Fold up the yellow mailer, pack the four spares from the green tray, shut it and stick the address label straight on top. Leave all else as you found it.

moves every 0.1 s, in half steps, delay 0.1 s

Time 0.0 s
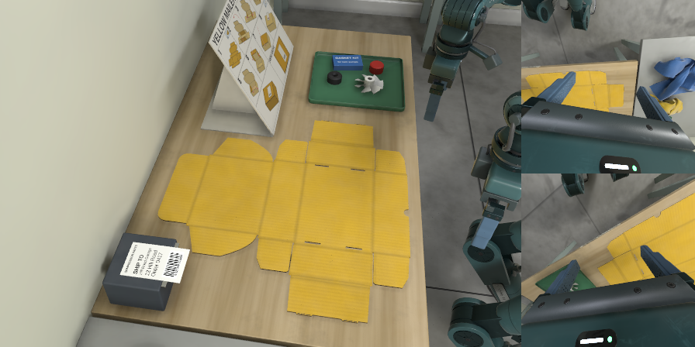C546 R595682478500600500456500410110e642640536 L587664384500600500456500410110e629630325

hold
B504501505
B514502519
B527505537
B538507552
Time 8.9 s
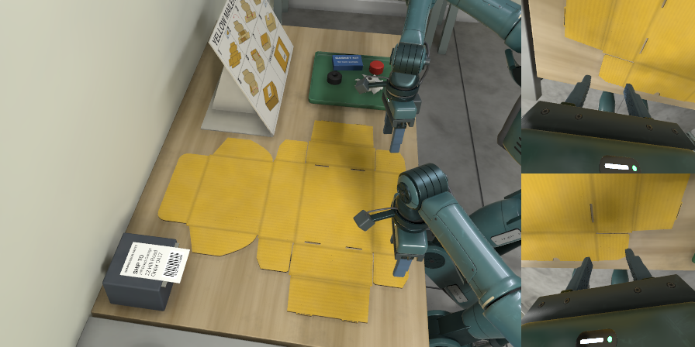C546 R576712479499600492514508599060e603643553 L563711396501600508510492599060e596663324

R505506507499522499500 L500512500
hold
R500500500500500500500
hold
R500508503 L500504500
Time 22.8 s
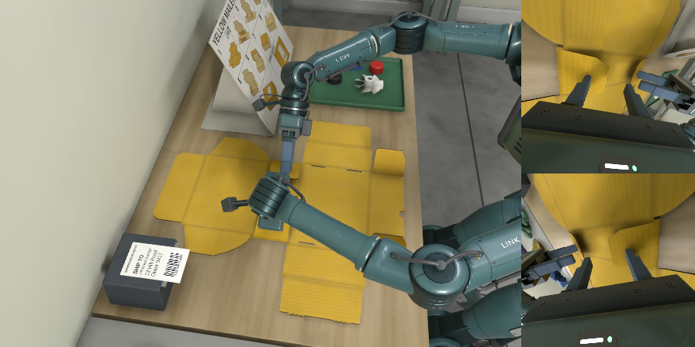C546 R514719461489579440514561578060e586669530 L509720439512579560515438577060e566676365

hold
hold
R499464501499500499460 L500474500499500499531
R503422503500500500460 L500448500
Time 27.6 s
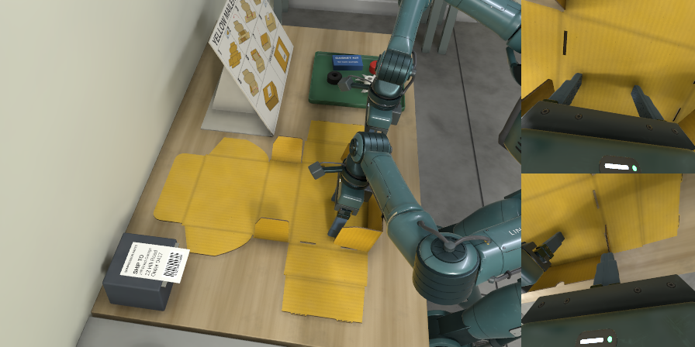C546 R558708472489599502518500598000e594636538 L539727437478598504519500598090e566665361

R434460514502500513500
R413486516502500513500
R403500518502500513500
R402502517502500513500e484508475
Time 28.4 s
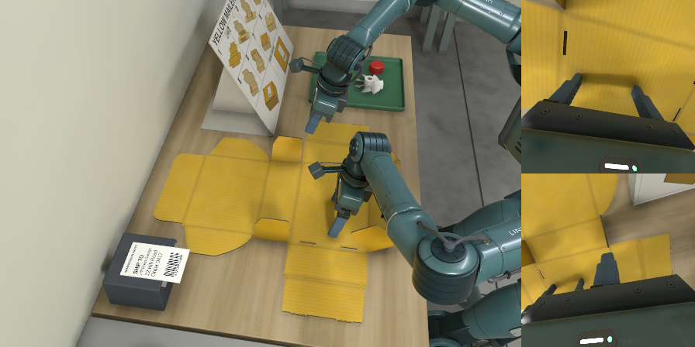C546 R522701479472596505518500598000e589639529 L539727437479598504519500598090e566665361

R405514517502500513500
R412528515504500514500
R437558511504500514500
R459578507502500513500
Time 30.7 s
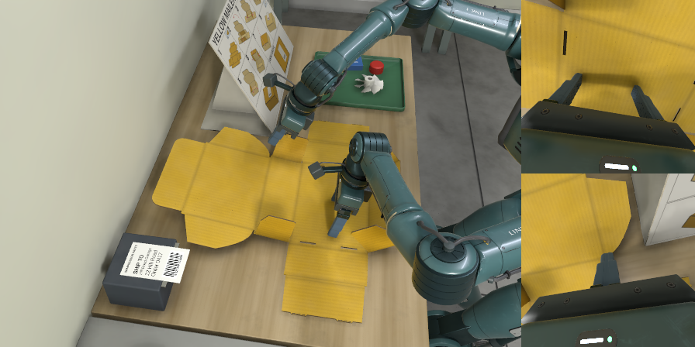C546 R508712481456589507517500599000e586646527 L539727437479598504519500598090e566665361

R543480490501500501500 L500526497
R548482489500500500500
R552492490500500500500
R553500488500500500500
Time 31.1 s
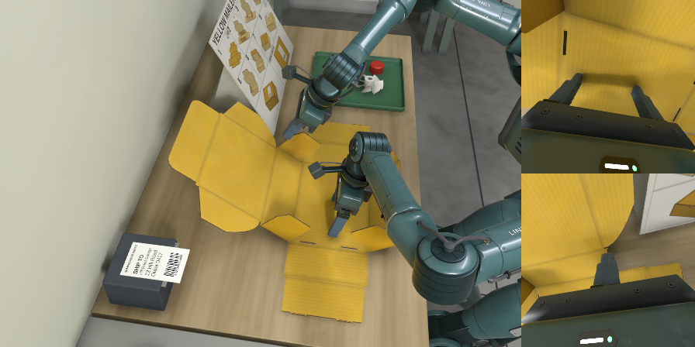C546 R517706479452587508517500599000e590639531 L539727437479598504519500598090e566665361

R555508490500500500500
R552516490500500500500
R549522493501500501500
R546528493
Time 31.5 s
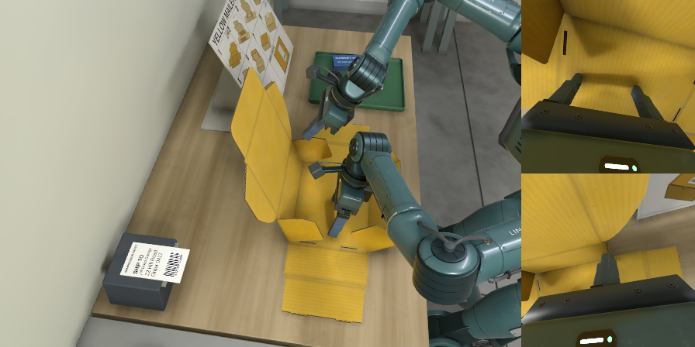C546 R528706477449585508517500599000e592636534 L539727437479598504519500598090e566665361

R541532493500500500500 L500520497496500499460
R525526496 L500482494497500503460
L498438493499500510460
R504516501501500496500 L496402496501500514460e505448488
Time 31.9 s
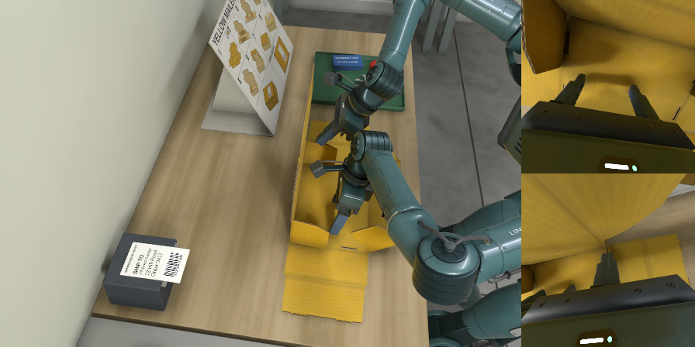C546 R533708476447585508517501599000e593636536 L539721436475597504519501598070e566662360

L494400492502498513466e508448485
L481424470504498514500e519462463
L467454441504498514500
L456484423502500513500
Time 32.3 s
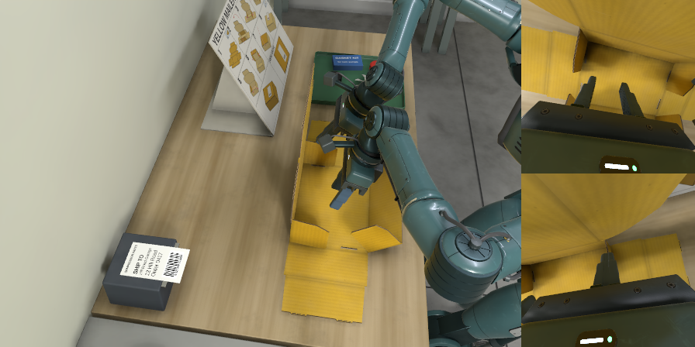C546 R533708476447585508517501599000e593636536 L535704429465594506517501599036e570654352

L454502422503500511500
L471508448502500507500
L489504482
hold
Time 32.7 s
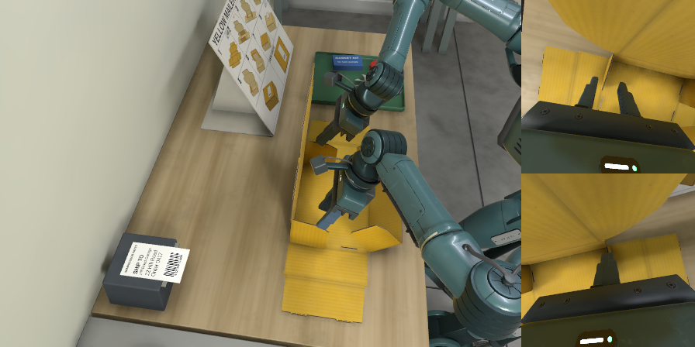C546 R533708476447585509517500599000e593636536 L529704418460591507517500598036e576656343

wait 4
L499502501
hold
hold
hold
L500528500500500500486
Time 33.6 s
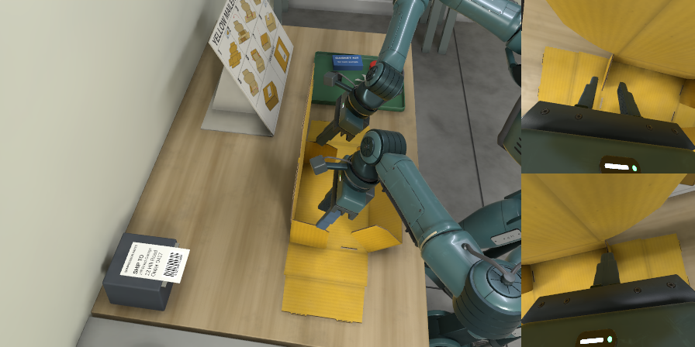C546 R533708476447585509517500599000e593636536 L529705418460591507517500598036e576656343

L497556500
L496566499
L497560500
L500536500
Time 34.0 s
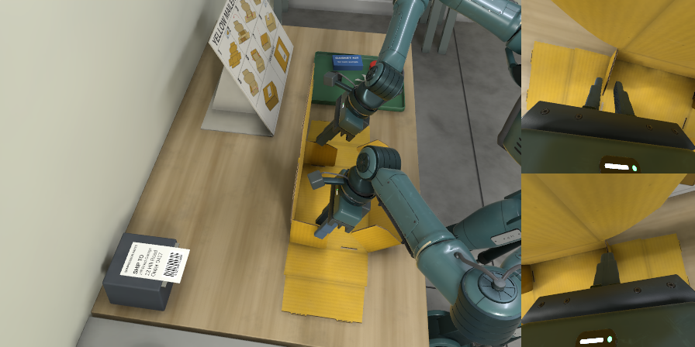C546 R533708476447585509517500599000e593636536 L528717419460591507517500598022e575661343

hold
hold
L497500500500500500478
hold
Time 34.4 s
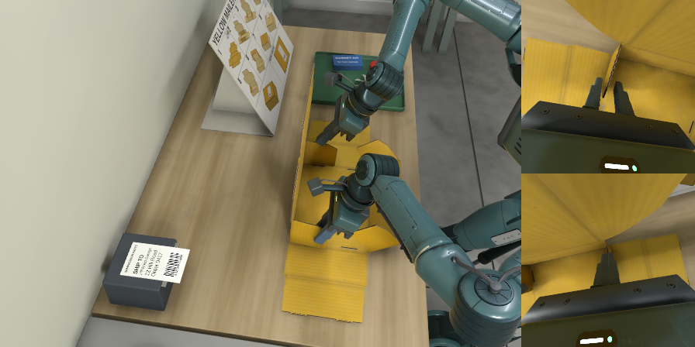C546 R533708476447585509517501599000e593636536 L528718418460591507517500598021e575662343

L500502500
hold
hold
hold
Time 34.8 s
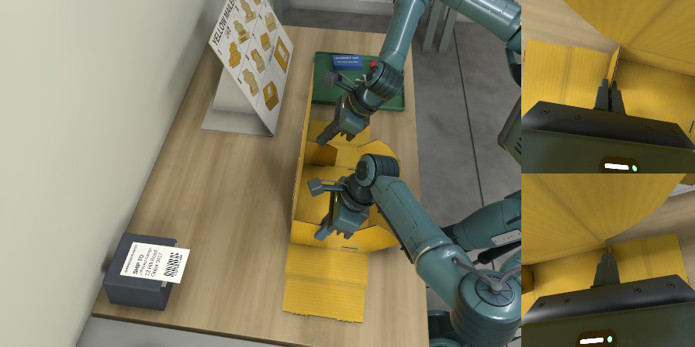C546 R534708476447585508517500599000e593636536 L529718418460591507518500598003e576662343

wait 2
R531482495499500486500e509478502 L499510501
R565452491497500476500e522460511 L499516501
R584448487496500478500e525464514
R600474484496500475500e521476516 L499518499
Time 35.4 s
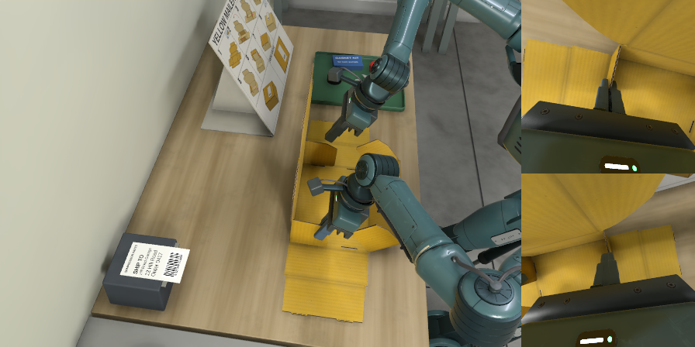C546 R543702475456590507517500599000e597630537 L528718419460591507518500598003e575662343

R605486484496500475500e516482512
R607490482497500476500e515484510
R607496482496500475500e510490506
R600508484496500475500e504498504
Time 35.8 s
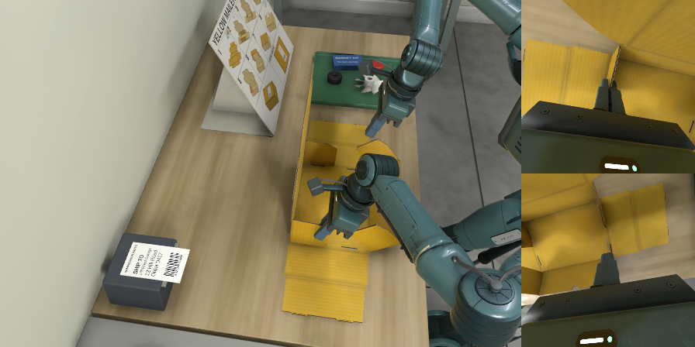C546 R566698471472596505516500599000e600627540 L528718419460591507518500598003e575662343

R565542491496500475500e490520502
R522568496497500476500
R494554500498500485500
R479524503
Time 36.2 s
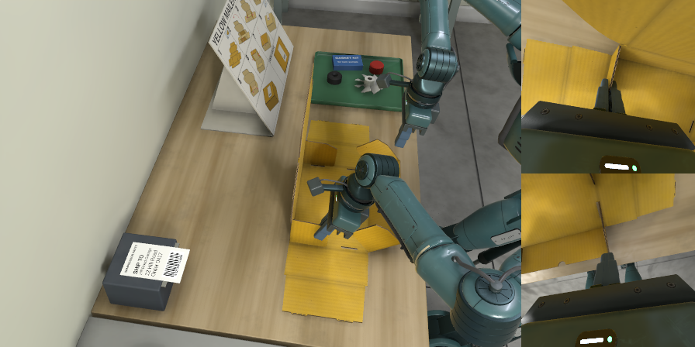C546 R577708470489599502517500599000e597632540 L528718419460591507518500598003e575662343

R466502505
R459496507
R455500508
R452506508
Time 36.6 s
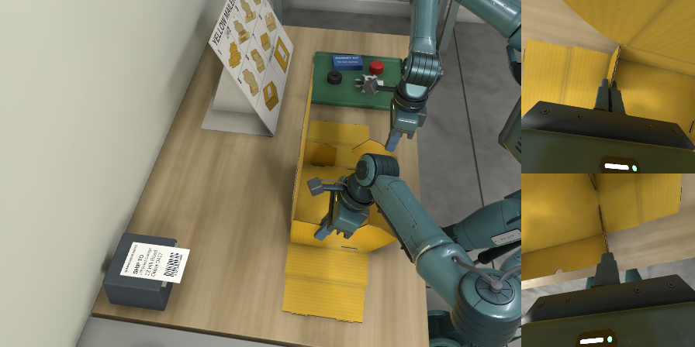C546 R571707470489599502517500599000e596633540 L528718419460591507518500598003e575662343

R452512508
R455518508
R458524508
R462526506
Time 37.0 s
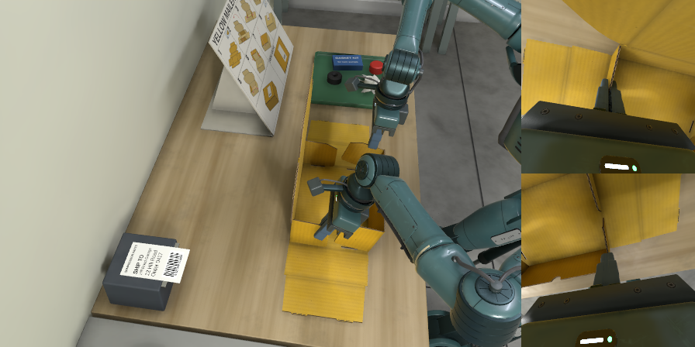C546 R561708472489599501517500599000e595636539 L528718419460591507518500598003e575662343

R475524504
hold
hold
L496516499501498514500
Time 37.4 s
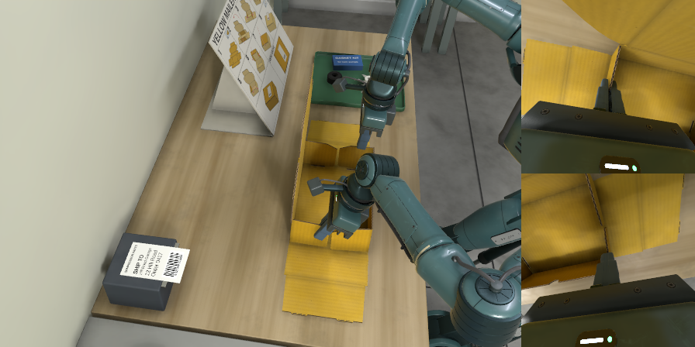C546 R557709473489599501517500599000e594637538 L528718419460591507518500598003e575662343

L496516499504498528500
L494516498505498534500
L494514498505498534500
L494514498503498532500e509516490
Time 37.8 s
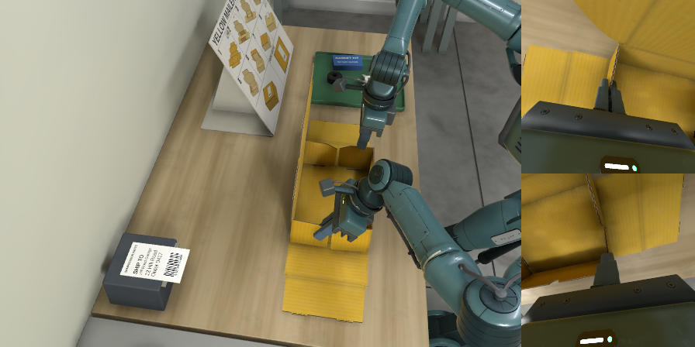C546 R557709473489599501517500599000e594637538 L528718419442581510518500598003e578665340

L494514498505498531500
L496514496502498518500
L497514497501498511500
hold
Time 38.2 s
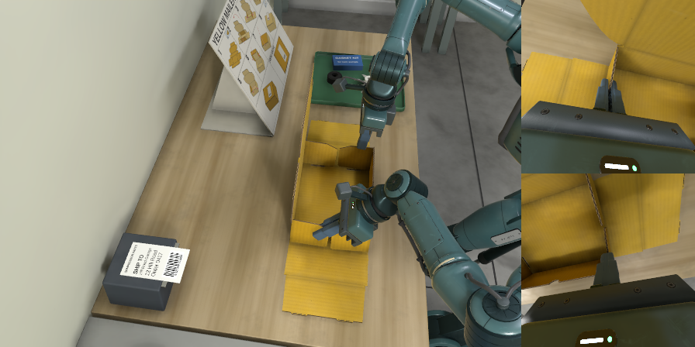C546 R557709473489599501517500599000e594637538 L527718419432572513518500598003e579666339

hold
R496482523499500501500 L497516497
R493452547495500503500
R488454577488502508500e558490576
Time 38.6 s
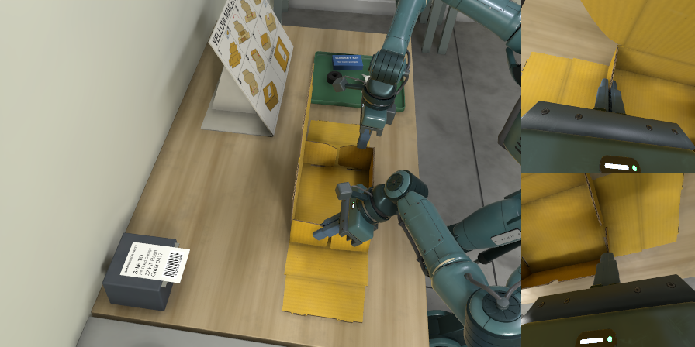C546 R557706476489599500517501599000e598636543 L527718419432572513518500598003e579666338

R486484600484502509500e574512595 L497516497502498510500
R484502614482502511500e584530596 L497516495509498508500
R483506616482502511500 L495516493516498506500
R483506616484500512500 L495516490519498506500
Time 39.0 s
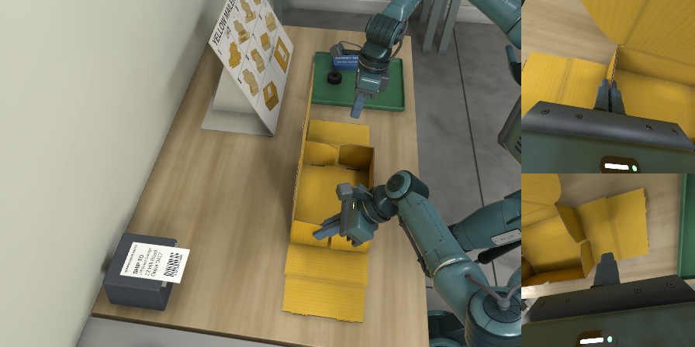C546 R554702498481598488517515597000e616641563 L527718419432572515518496598003e581666336

R484512611484500512500 L495516493519498506500
R488544586485502511500 L497516495513498506500
R492578554485502511500
R493602517488502508500e518538513
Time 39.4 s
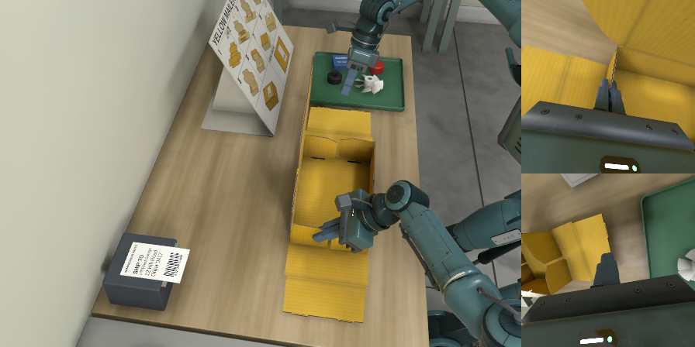C546 R551708519472593477516528595000e630652573 L527718418433571522517486598003e584667333

R494602489492502506500
R496566483
hold
hold
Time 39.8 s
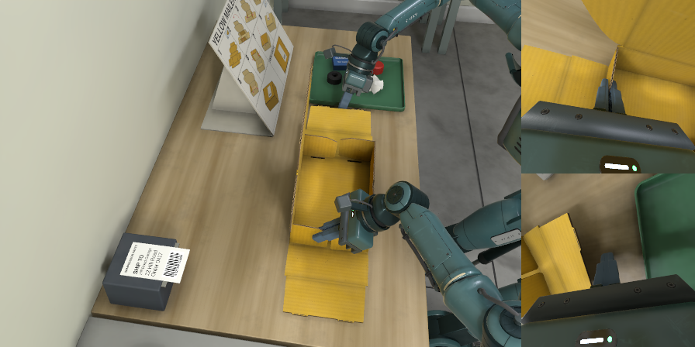C546 R550725518469591472516534593000e629656573 L527718418433571521517486598003e584667333

R499500499
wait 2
R499500499
R500500497
hold
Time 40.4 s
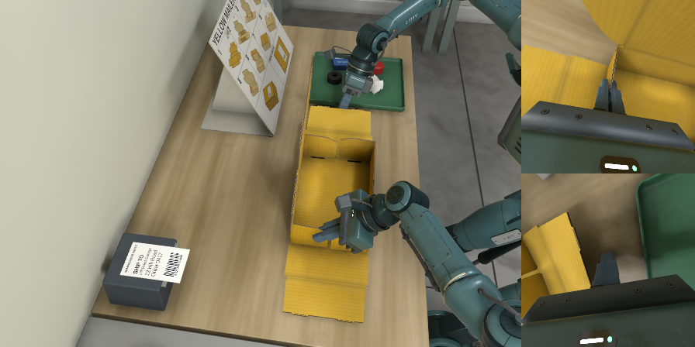C546 R550725518469591472516534593000e629656573 L527718417433571521517486598003e584667333

hold
hold
R494498471482500502500 L497516500496500510500
R488490441461500505500 L497516503491500510500
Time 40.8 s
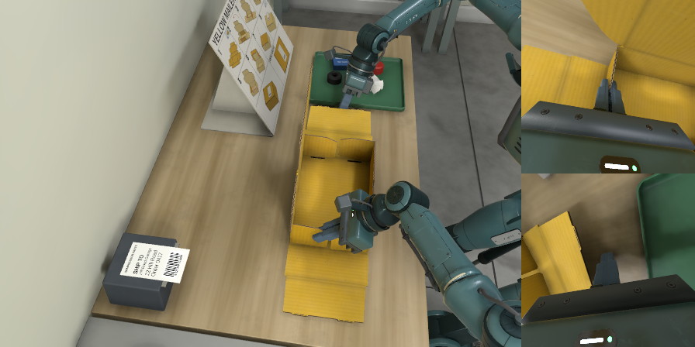C546 R550724515468589467515539591000e629657573 L527718418433571521517488598003e584667334

R486468434452500508500 L497516503488500511500
R487442427451500510500 L498516506489500512500
R488430433458504511500 L499516504489500512500
R488430436470508513525 L497516503489500512500
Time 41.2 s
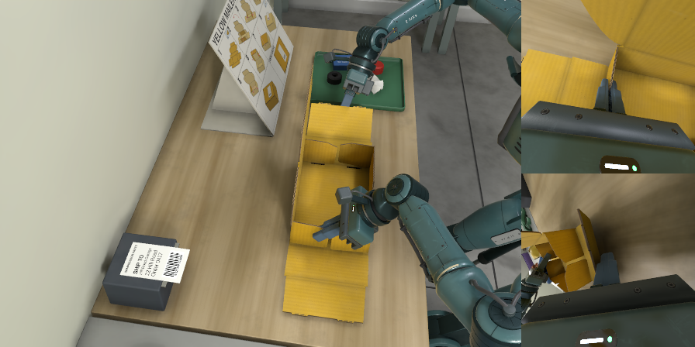C546 R547714501462570440513568572000e631661574 L527718418432572514518497598003e580666337

R488438438485510514500 L497516503
R488452438499510513540e475464489 L497518503496500510500
R488470438507508507540
R488480444510504501538
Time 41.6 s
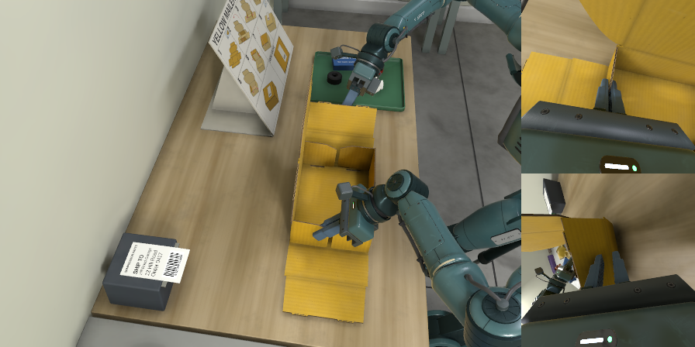C546 R545703488452564440511572568026e626654572 L527717419431572512518501598003e579666338

R492490466507500498500
L497516500
hold
hold
